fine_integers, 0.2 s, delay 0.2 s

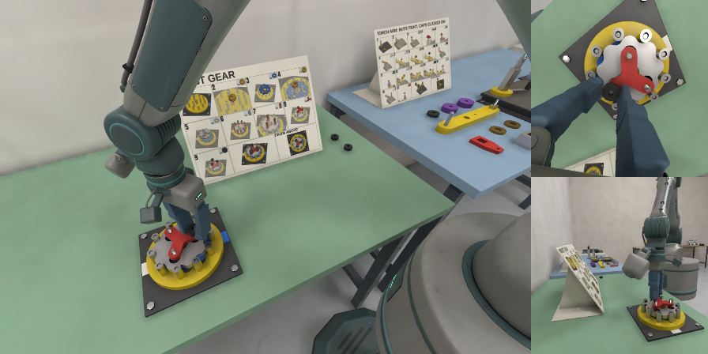R 515 312 78, 0 1 -100, 91 41 1, 27. Camera 174 368 499, 57 -45 -69, -65 -76 -4
51526,31241,7815,-17104,-26342,-124,2660

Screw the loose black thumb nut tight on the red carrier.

51581,31038,7857,-19103,-24910,-6,1770
